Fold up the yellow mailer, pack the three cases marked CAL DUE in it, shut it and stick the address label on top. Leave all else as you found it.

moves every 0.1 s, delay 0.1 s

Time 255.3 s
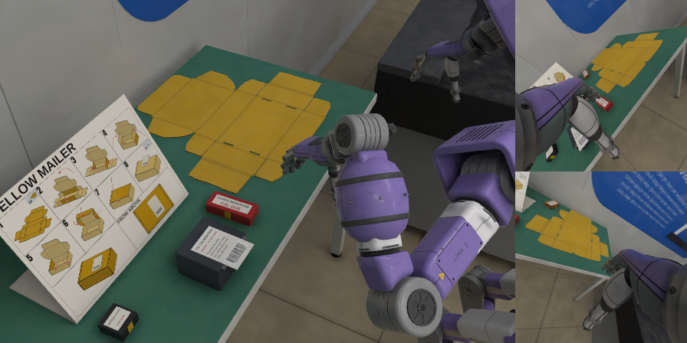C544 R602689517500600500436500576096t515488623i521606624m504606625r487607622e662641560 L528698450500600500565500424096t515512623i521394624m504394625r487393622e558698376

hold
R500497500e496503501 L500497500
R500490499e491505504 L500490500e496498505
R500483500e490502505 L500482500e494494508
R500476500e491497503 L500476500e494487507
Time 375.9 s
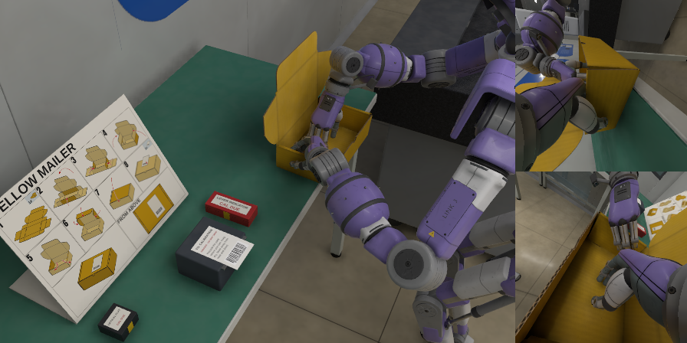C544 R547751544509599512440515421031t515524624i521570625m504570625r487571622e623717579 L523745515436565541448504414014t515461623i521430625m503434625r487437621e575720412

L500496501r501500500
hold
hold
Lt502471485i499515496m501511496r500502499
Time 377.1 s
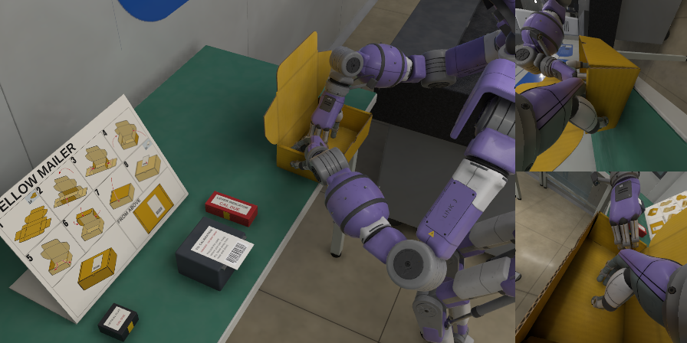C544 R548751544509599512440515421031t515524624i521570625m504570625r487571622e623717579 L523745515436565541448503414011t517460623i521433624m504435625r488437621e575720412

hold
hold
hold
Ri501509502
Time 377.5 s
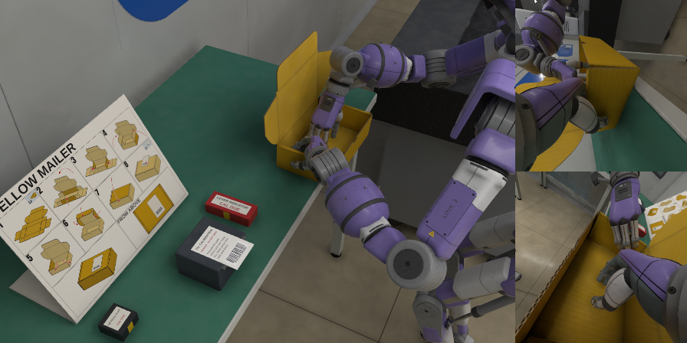C544 R548751544509599512440515421032t515524624i521570625m504571625r487571622e623717579 L523745515436565541448503414011t517460623i521433624m504435625r488437620e575720412

hold
hold
Rm500499500 Lt500472485i499512496m500509496r500503499
hold
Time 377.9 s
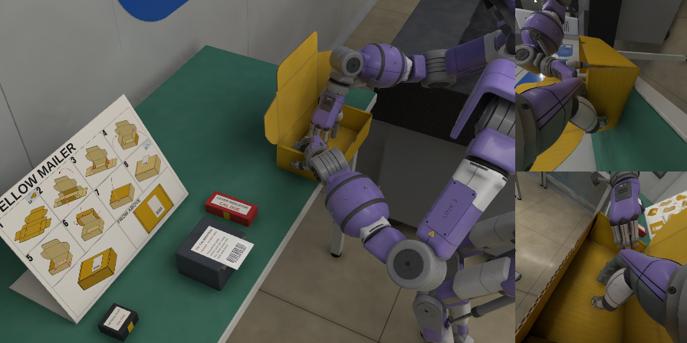C544 R548751544509599512440515421032t515524624i521570625m504571625r487571622e623717579 L523745515436565541448503414011t517460623i521433624m504436625r488437620e575720412

hold
L500496502
hold
Lt500470485i500513496m501511496r500504499
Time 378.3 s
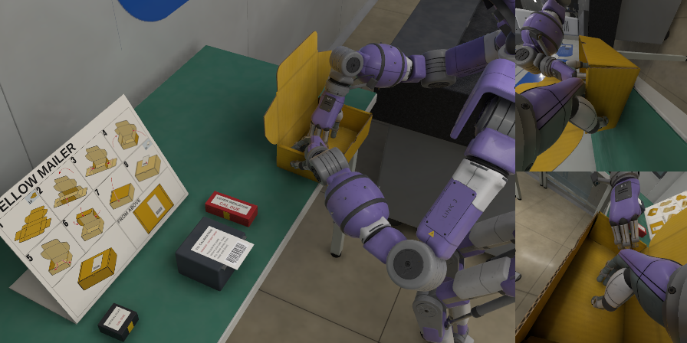C544 R548751544509599512440515421031t515524624i521570625m504570625r487571622e623717579 L523745515436565541448503414010t517460622i521434624m504436624r488438620e575720412

Ri500510502
hold
hold
hold
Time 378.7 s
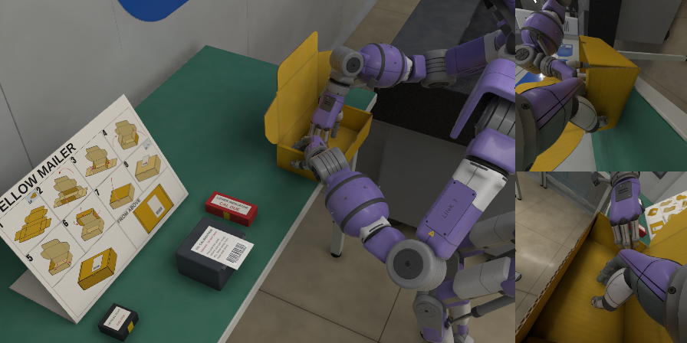C544 R548751544509599512440515421031t515524624i521569625m504570625r487571622e623717579 L523745515436565541448503414008t517459623i522435624m505436625r488438620e575720412

Ri501511502
hold
Ri501512502
hold
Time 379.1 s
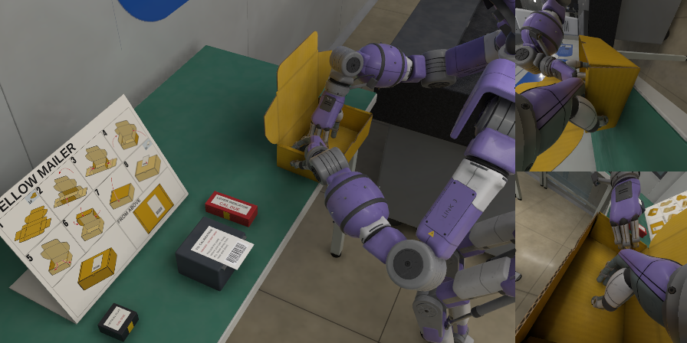C544 R548751544509599512440515421031t515524624i521569625m504570625r487571622e623717579 L522745515436565541448503414007t517459623i522436624m505437624r488438620e575720412

Lt499472485i499509497m500509497r501505498
hold
Ri501513501 Lt499471485i499509497m500510497
hold
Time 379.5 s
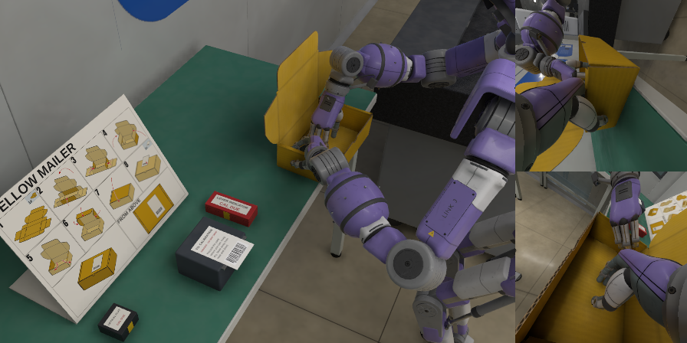C544 R548751544509599512440515421031t515524624i521569626m504570625r487571622e623717579 L522745515436565541448503414005t517458622i521438623m504438624r488438620e575720412

hold
Ri501514502 Lt499471484i500509497m500510495
L501496502
Rm500501500
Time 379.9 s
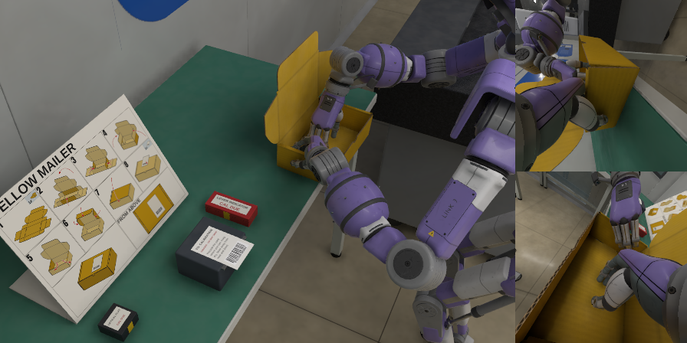C544 R548751544509599512440515421031t515524624i521569625m504570625r487571622e623717579 L523745515436565541448503414004t516457623i521439623m504438625r488438620e575719412

L500496502m501510496
Ri501514502
Ri501515502
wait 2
L501500502
L501505501
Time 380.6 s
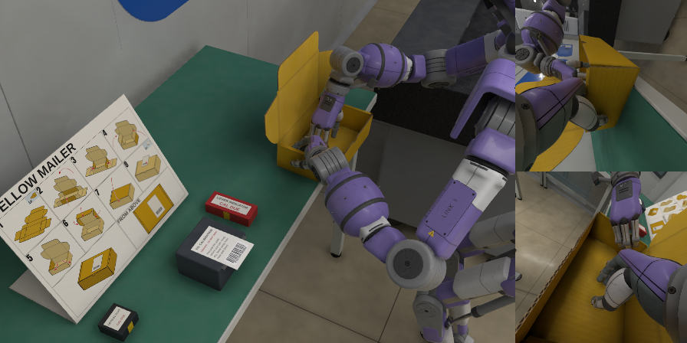C544 R548751544509599512440515421031t515524624i521569625m504571625r487571622e623717579 L522745515436565541448503414004t517457623i521439623m505438625r488438620e575719412

L501511501
Ri502515502 L501516501
Ri502515502 L502519501
Ri502515502 L501520502t507469483i499512496r500502500
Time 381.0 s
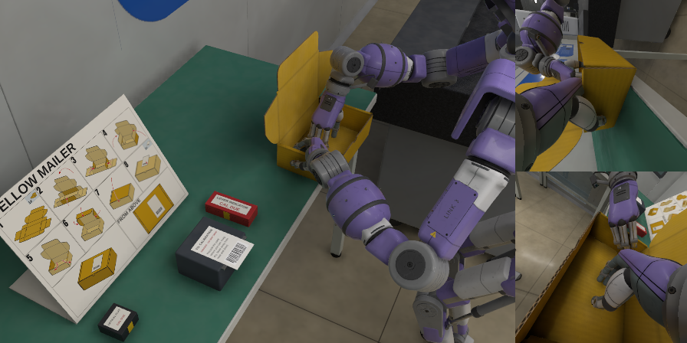C544 R548751544509599512440515421032t515524624i521570625m504571625r487571622e623717579 L523746515435563542448504414003t512457622i521439623m505438625r488437620e576720412

L500520502498500499500
L500518502
L500515502
L500511502
